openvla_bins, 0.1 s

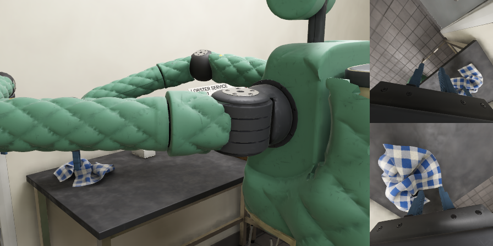R -396 153 1439, 1 97 25, 17 25 -95, 36. L -578 84 1283, 1 97 25, 27 -24 93, 37. Base. Camera 583, -1 -97 -25

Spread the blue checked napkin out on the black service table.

127 140 130 128 126 128 84 128 128 128 128 128 128 85 128 128 128
